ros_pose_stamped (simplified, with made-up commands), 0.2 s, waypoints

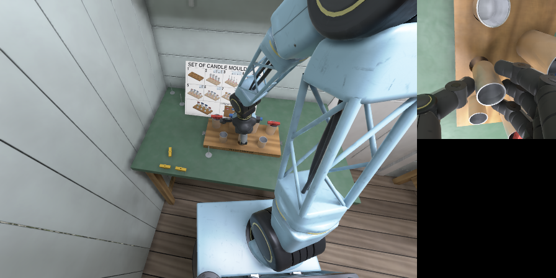R 510 4 75, 18 -17 -97, 97 -13 20, 35, tips 0 -28 175, 30 19 176, 0 30 178, -30 18 176. Base. Camera 13 200 745, 58 -3 -82, -5 -100 0
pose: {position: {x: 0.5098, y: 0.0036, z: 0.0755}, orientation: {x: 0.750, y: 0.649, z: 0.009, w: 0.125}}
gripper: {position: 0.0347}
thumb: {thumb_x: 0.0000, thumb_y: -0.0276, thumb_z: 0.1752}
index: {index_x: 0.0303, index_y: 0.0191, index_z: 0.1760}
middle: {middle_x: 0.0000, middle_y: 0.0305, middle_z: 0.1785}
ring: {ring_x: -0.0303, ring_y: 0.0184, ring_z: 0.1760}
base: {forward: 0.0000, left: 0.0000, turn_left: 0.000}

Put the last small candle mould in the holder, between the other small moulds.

pose: {position: {x: 0.5081, y: 0.0030, z: 0.0696}, orientation: {x: 0.750, y: 0.649, z: 0.010, w: 0.126}}
gripper: {position: 0.0202}
thumb: {thumb_x: 0.0000, thumb_y: -0.0181, thumb_z: 0.1720}
index: {index_x: 0.0303, index_y: 0.0190, index_z: 0.1760}
middle: {middle_x: 0.0000, middle_y: 0.0149, middle_z: 0.1745}
ring: {ring_x: -0.0303, ring_y: 0.0182, ring_z: 0.1761}
